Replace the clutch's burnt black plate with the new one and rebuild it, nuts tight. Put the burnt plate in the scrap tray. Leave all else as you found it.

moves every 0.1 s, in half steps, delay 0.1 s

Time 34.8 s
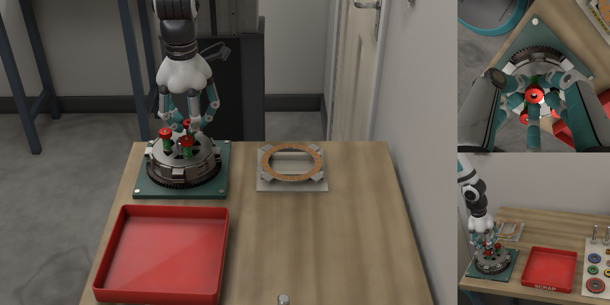C537 R471653485500600500464500407031t500477646i523493646m514519646r486519646l478492646e473499531

R497498503500604500500
R500498503500604500500
R500498503499604499500
R499500501499604499500
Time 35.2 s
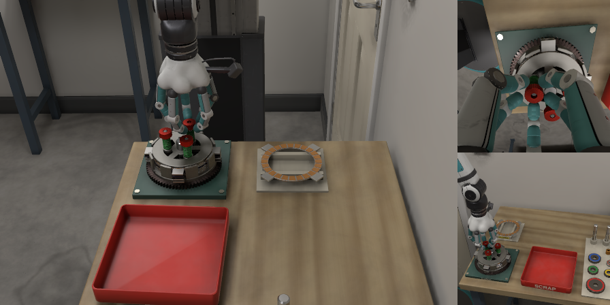C537 R471653485500600500405500470031t500477646i523493646m514519646r486519646l478492646e473499531

R497498503500604500500
R497498503501604499500
R499498501500604500500
R499498501500604500500
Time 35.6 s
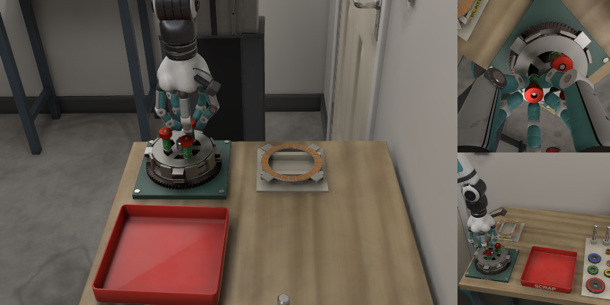C537 R470653485500600500412500547031t500477646i523493646m514519646r486519646l478492646e473499530

R500498503500602500500
R500498503500600500500m500499500r500499500
R499500501500568500500t500504500i496501500m498497500r502497500l503501500
R499500501500526500500m498496500r503496500
